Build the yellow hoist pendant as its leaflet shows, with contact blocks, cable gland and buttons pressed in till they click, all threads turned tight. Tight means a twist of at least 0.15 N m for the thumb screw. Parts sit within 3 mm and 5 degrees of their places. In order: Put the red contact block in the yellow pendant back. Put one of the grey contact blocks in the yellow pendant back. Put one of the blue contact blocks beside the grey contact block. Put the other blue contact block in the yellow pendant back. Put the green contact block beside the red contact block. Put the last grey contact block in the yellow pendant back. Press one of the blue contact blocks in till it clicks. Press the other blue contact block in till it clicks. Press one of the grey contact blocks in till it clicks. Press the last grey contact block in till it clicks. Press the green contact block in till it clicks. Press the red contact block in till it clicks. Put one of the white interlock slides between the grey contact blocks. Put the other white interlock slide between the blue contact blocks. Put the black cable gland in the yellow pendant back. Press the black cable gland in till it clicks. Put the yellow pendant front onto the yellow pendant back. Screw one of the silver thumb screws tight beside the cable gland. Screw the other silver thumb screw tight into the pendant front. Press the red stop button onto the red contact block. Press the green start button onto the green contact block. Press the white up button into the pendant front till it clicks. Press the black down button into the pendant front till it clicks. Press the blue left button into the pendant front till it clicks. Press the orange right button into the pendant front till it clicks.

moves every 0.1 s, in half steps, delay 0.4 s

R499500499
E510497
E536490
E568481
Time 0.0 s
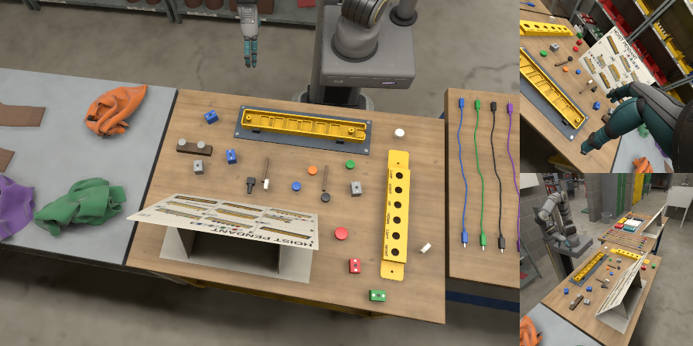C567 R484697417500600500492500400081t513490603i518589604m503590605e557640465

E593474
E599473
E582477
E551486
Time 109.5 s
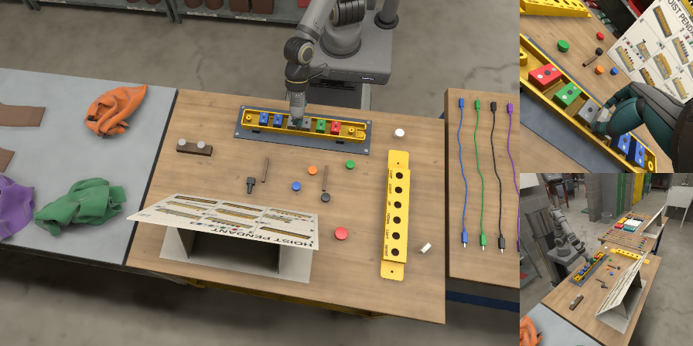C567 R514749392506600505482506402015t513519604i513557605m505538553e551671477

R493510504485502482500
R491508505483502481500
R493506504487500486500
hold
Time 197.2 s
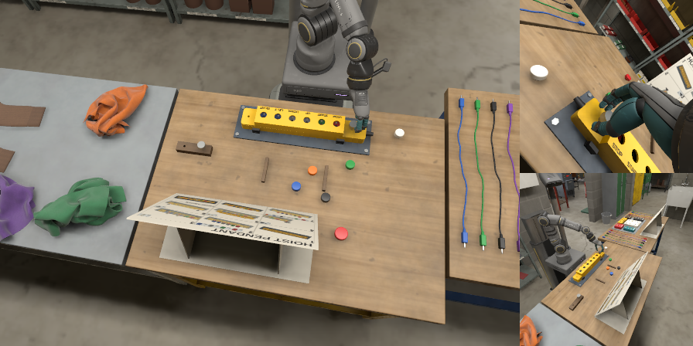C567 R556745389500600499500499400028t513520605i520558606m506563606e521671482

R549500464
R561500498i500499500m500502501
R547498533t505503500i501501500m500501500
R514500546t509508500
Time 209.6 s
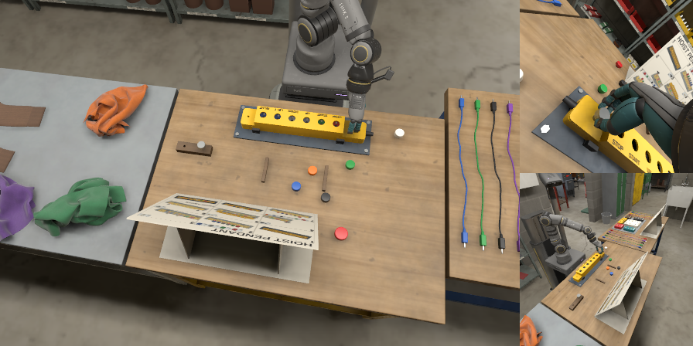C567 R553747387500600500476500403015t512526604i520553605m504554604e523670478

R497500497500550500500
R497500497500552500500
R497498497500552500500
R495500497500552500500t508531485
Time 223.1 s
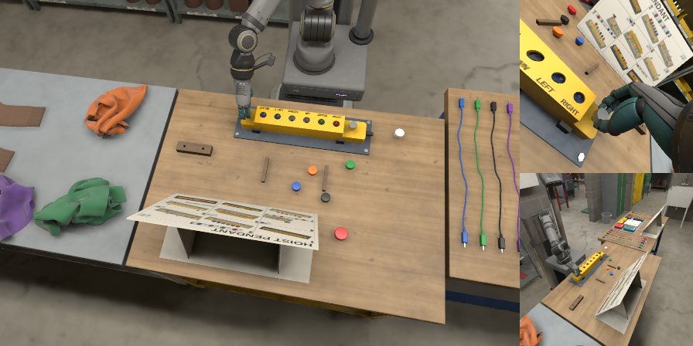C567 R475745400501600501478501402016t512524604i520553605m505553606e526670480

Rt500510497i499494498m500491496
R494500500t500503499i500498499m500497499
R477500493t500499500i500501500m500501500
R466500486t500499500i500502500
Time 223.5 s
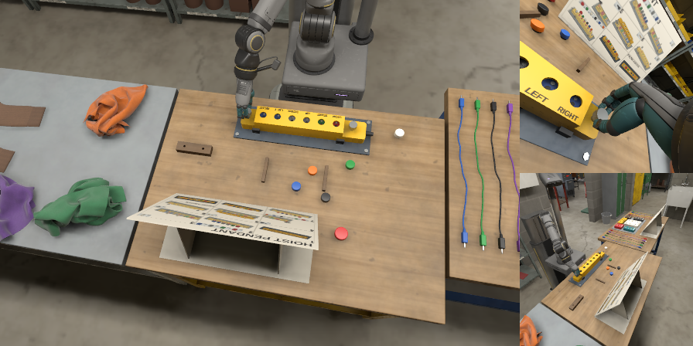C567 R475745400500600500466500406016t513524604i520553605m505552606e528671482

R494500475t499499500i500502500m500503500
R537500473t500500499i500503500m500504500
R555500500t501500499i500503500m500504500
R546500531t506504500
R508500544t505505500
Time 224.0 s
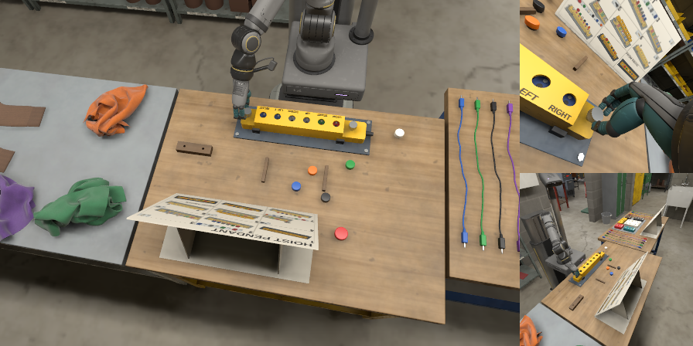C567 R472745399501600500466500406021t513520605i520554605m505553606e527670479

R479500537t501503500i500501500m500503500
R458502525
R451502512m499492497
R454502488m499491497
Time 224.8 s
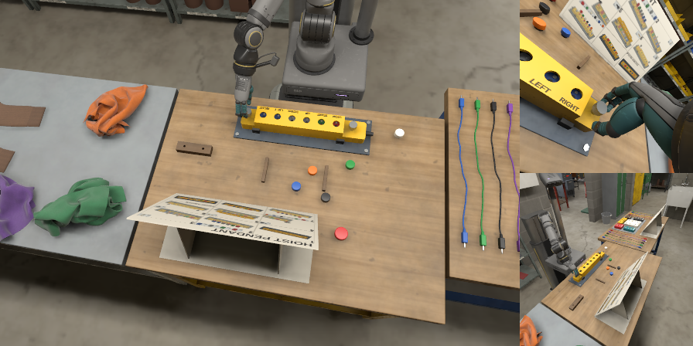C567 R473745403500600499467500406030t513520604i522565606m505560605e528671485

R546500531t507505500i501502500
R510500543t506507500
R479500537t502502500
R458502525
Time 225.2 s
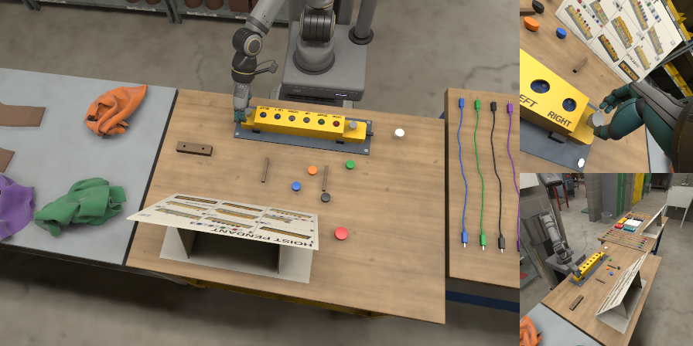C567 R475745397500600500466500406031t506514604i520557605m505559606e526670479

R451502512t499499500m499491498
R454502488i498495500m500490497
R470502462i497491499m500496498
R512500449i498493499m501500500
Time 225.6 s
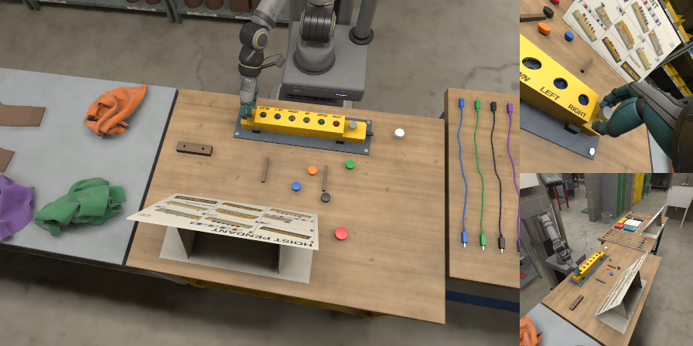C567 R477745402500600499467499406030t513521604i521560605m506567607e528671486

R549500458i500499500m500502501
R560500496
R546500531t507505500
R510500543t507507500i500501500
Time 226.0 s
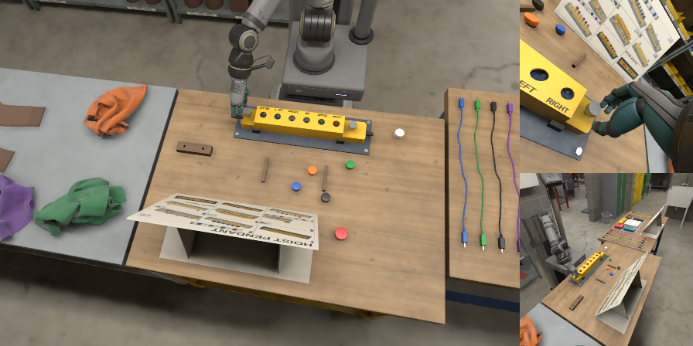C567 R471745400501600500466500406025t513520604i520558605m505557604e526670481

R477500537t502503500
R458502525t500501500
R449502513m499491498
R454502490t499499500m499490497
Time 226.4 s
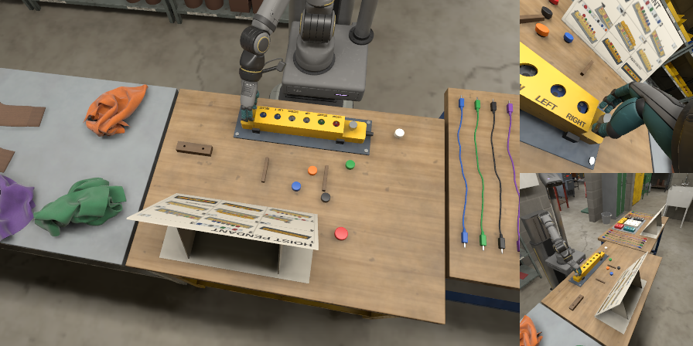C567 R479745400500600500466500406027t512519604i520558605m505559606e527671484

R472502461i498491499m500496499
R512500449m500500501
R549500458i500499500m500502501
R558500497
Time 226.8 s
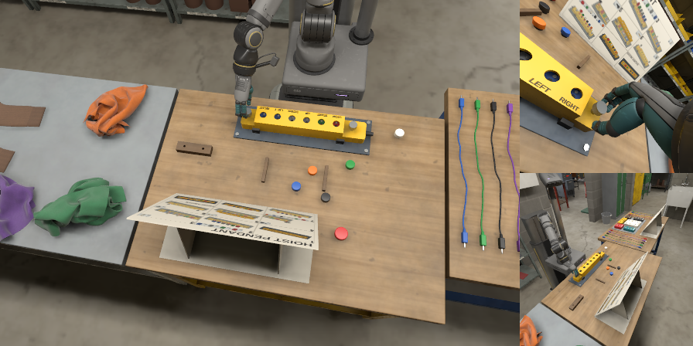C567 R473745403500600500466500406029t513521604i521565606m505559605e527671485

R546500531t507505500
R508500544t506507500
R479500537t502503500
R460502524t500501500
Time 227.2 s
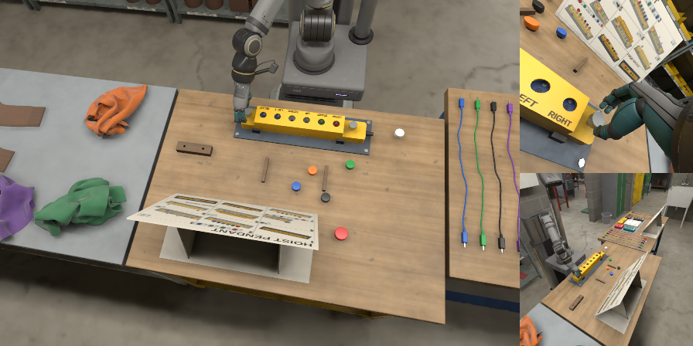C567 R475745397501600500466500406031t506514604i520557605m505558605e525670479

R451502512m499491498e481498487
R454502488t499499500m500490497
R470500462i498491499m500495499
R512500449m500499500
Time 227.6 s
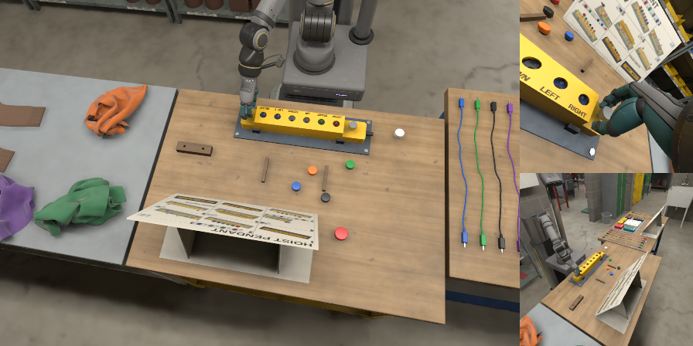C567 R477745402500600499467499406030t514521605i521560606m506566607e527672487

R549500458i500499500m500502501
R558500497
R546500531t507505500
R508500544t507508500i500501500
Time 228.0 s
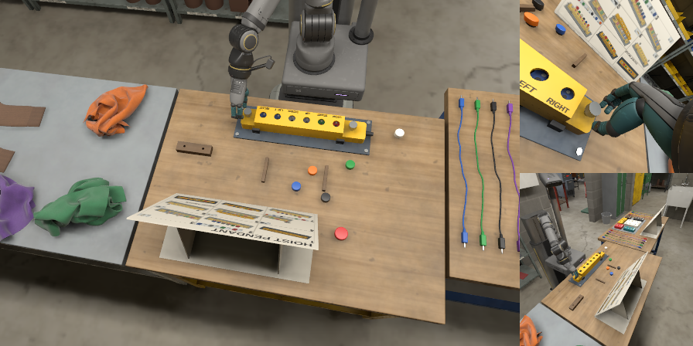C567 R471745400501600500466500406025t513520605i520558605m505556604e524671482

R477500537t502503500
R458502525t500501500
R451502512t499499500m499491498
R456502488m499490498
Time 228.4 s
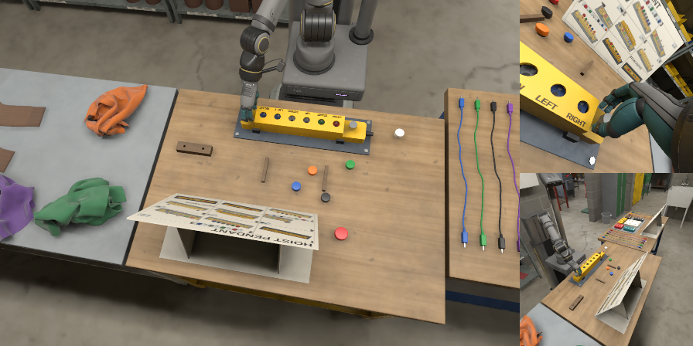C567 R479745400500600500466500406027t512519605i520558605m505559606e526671485

R470502462i498491499m500496499
R512500449m500499500
R549500458i500499500m500502500
R558500497
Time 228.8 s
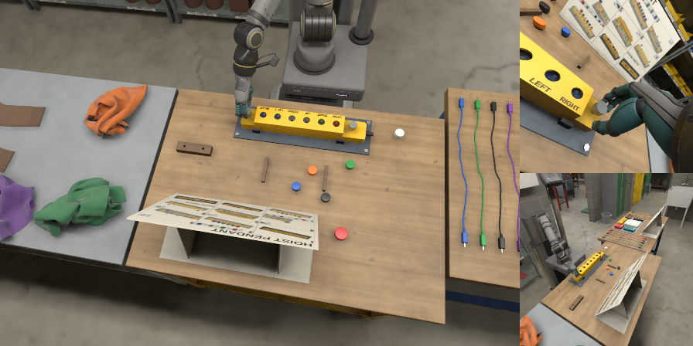C567 R473745403501600500466500406029t513521605i521565606m505559605e525672487

R546500531t507505500
R510500543t506508499
R477500537t502503500
R458502525t500501500
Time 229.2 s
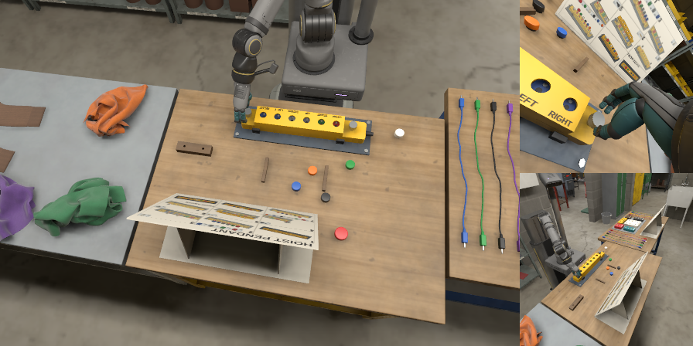C567 R475745397500600500466500406031t506514605i520558605m505558605e524671480

R453502516t499499500m499491499
R465502501m499490498
R482500485i497491499m500495499
R495500480i498491498m500500499
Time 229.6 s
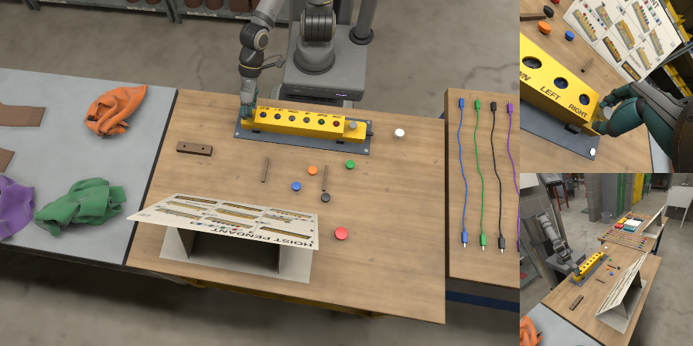C567 R477745402500600499467499406030t513521604i521560606m506566606e526672488

Ri499494498m500502500
hold
Ri500498500m500501501
Ri500499500
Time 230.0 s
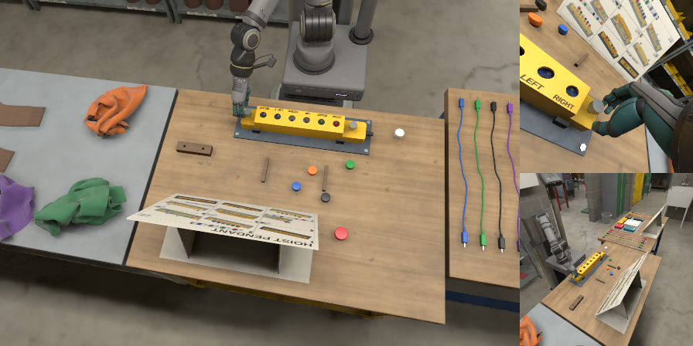C567 R472746402501600500466500406025t513520604i520560606m505556605e524671485

hold
R496500493i500500501
R485500482i500501501
R499500471i500502501
R535500465
R556500485i501502500
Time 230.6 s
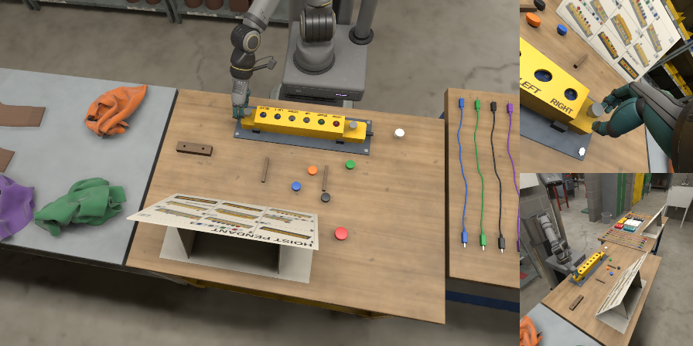C567 R472746401500600500466500406025t513520604i519556604m505559605e524671484

R557500519t504503500
R530500538t509507500
R493500542
R466500531t501501500
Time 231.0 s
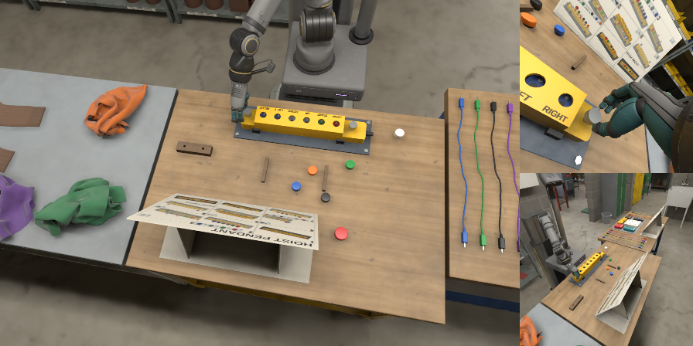C567 R472746397500600500466500406028t509518604i519557606m505559605e523671480

R452502520
R452502502m499490497
R459502474i497493499m500492497
R490500453i497491498m500498499
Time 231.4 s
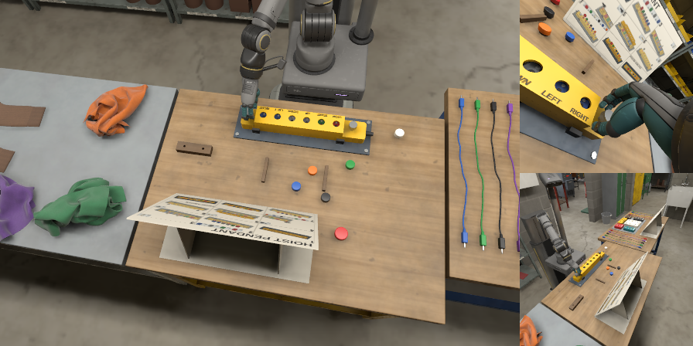C567 R478745401500600499466499406029t513520604i520559605m506565607e526672488

R533500449i499497499m500501501
R557500476
R556500517i501501501
R530500538t508507500m500501500
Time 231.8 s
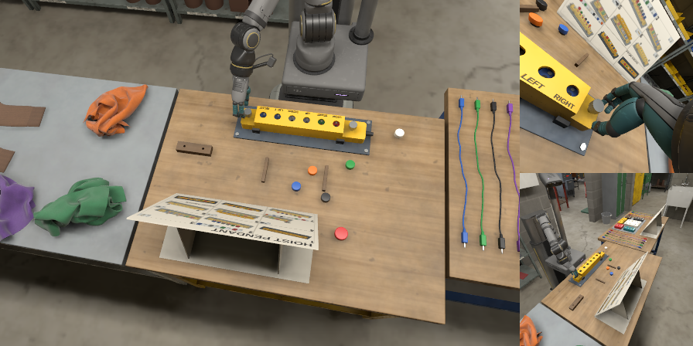C567 R471746402501600500466500406026t513520604i521561606m505557604e523671485

R491500543
R466500531t501501500e489506518
R452502520m499493499e483502499
R452502502t499500500m499490498e480496477
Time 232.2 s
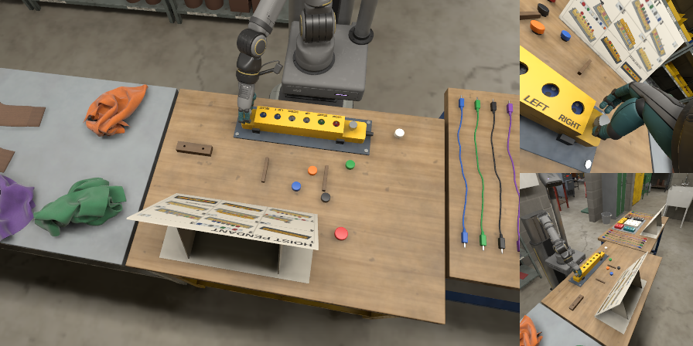C567 R478746398500600500466500406029t510517605i520558605m505558605e524671484

R459502474i497493499m500492498e483490451
R490500453i497491498m500498499e493490448
R533500449i499497499m500501500e504494469
R557500476i501500500
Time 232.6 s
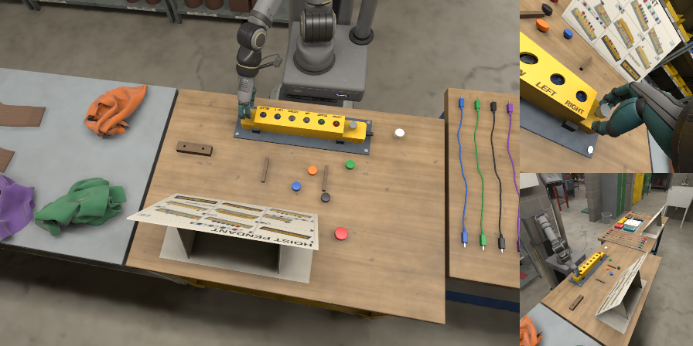C567 R475746403500600499467499406031t514520605i522565606m505563606e524672489

R556500517i501501501
R530500538t509507500
R491500543i500501500
R466500531t501501500
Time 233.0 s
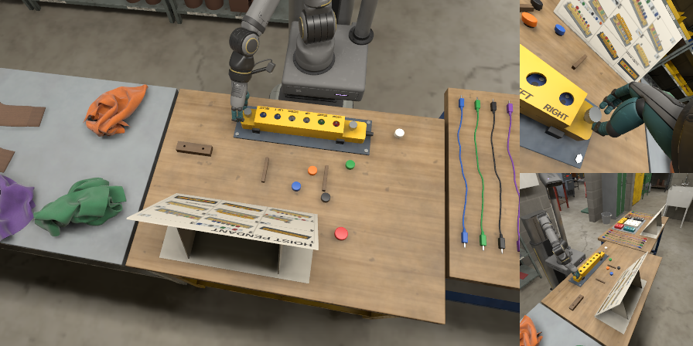C567 R472746398500600500466500406027t509518605i519557605m505557605e522671482

R453502522
R452502502m499490498
R461502473i498492499m500493498
R490500453i498491499m500499500
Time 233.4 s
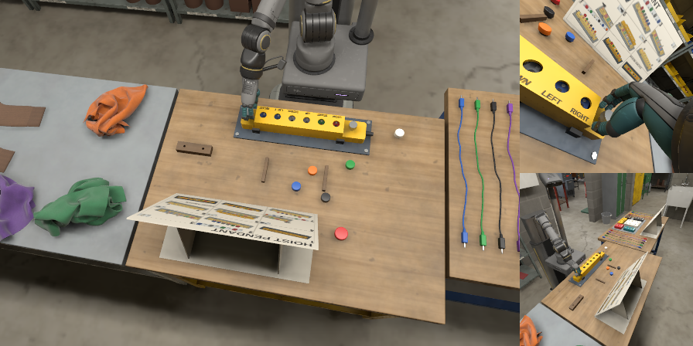C567 R478746401500600499466499406029t513520605i520558606m506564606e524672489

R533500449i499497500
R557500476m500502501
R556500517i500501500
R528500539t508508500
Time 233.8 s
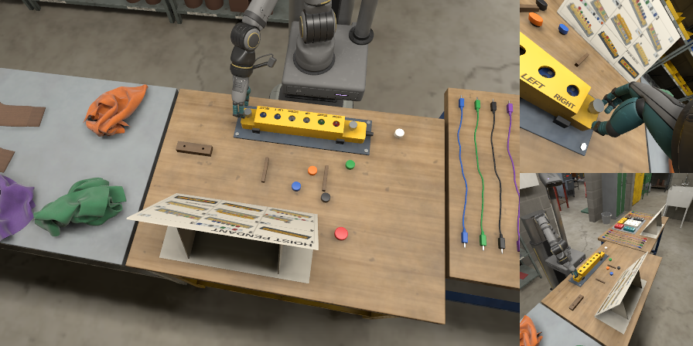C567 R471746402501600500466500406026t513520605i521561606m505557605e521672486

R491500543t503504500
R466502531t501501500
R452502520t499500500m499493498
R452502502m499490498
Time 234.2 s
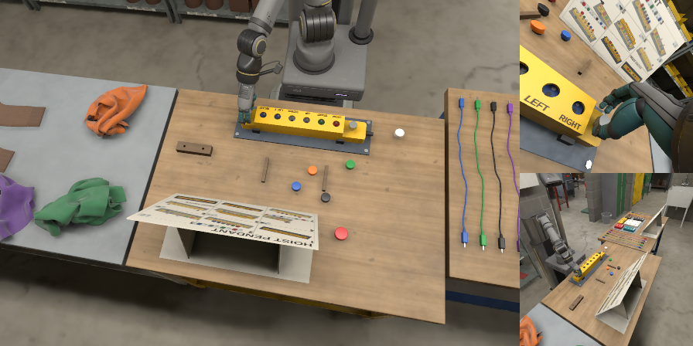C567 R478746398500600500466500406029t511517605i520558605m505558605e523671485

R460502476i498493499m500492498
R491500455i498491499m500499500
R535500448i500497500
R557500474i500500501
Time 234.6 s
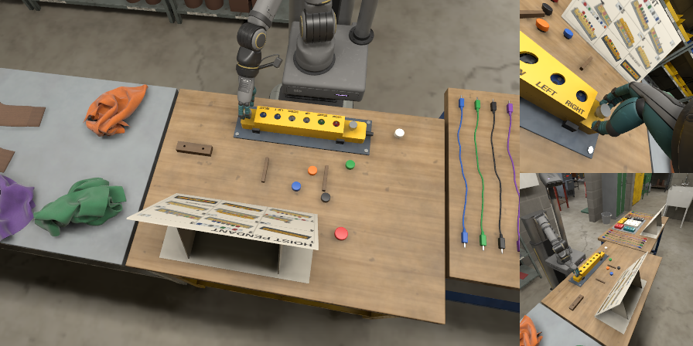C567 R475746403500600499467499406031t513520605i522565606m505563606e522673490

R556500517i500501500
R528500539t509507500i500501500m500501500
R491500543t504504499
R466500531t501501500
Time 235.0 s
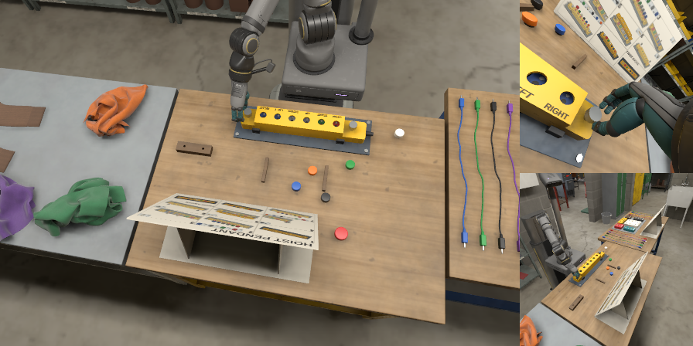C567 R472746398500600500466500406026t509518605i520557605m505557605e521671483

R452502521m500493499
R452502502m499490498
R461502473i498493499m500492498e480492454
R491500455i498491499m500499500e490490451
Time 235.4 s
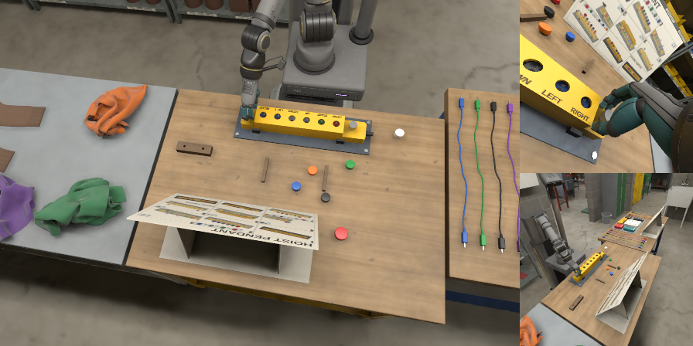C567 R478746401500600499466499406029t513520605i520558605m506565606e523673490

R533500449i500497499e504494469
R557500476i500499500m500502501e515500506
R556500517i500501500e517508545
R528500539t508508500m500501500e513512557
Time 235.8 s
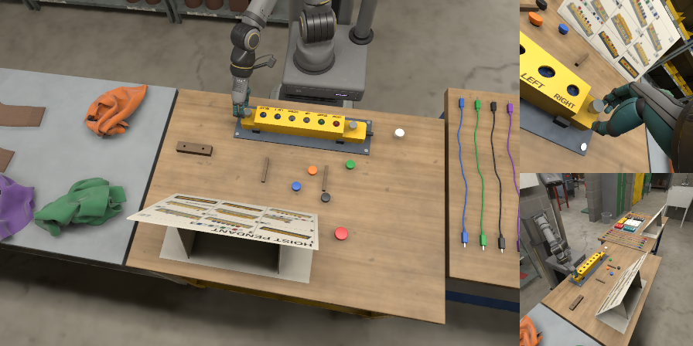C567 R471746402501600500466500406026t513520605i520560606m505557605e520672487

R491500543t503504499i500501500e502510542
R466500531e491506518
R452502520m499493498e485502499
R462502507m499490498e487500487
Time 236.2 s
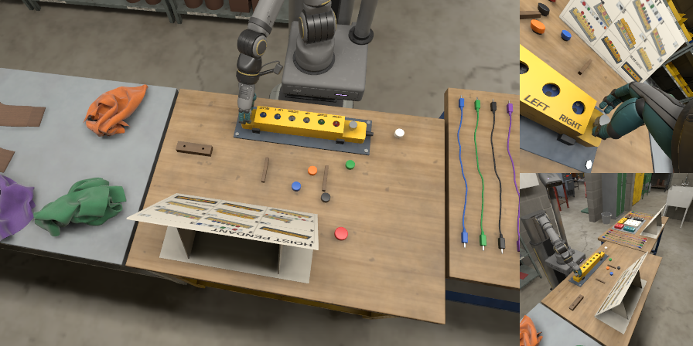C567 R478746398500600500466500406029t510517605i520558605m505558606e522672486

R491502486t499499500i498493499m499492497e495496479
R513502475i498491499m500499500
Ri499492499
Ri499494499m500502501
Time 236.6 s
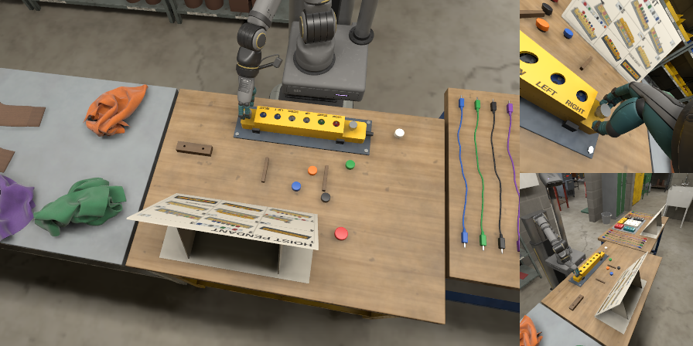C567 R475746403500600499467499406031t513521604i522565606m506563606e521673491

hold
Rm500501500
Ri500499500
hold
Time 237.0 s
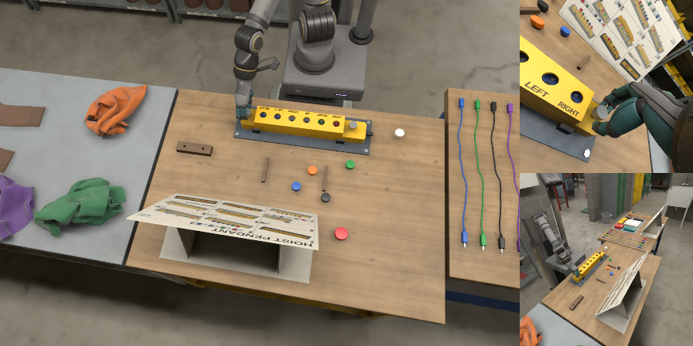C567 R475746400500600500466500406025t513520604i520558605m505557605e521672488

hold
Ri501500500
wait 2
R503500497t500503500i500496500m500497500
R505500496t500504500i500495500m500495500
Rt500504500
Rt500504500i500501500m500495500
Rt501500500i499499500m500499500
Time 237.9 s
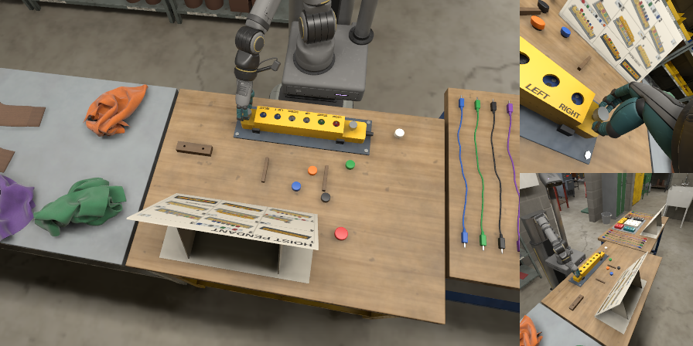C567 R475746400500600500466500406025t512520604i520557605m505559605e521672487

Rt501511497i499493498m500494497
Rt502520493i498488496m499490495
R500500500500504500500t502521492i498488496m499489495
R500500500500516500500t502522492m500489495
R499500498501532502500i498488496
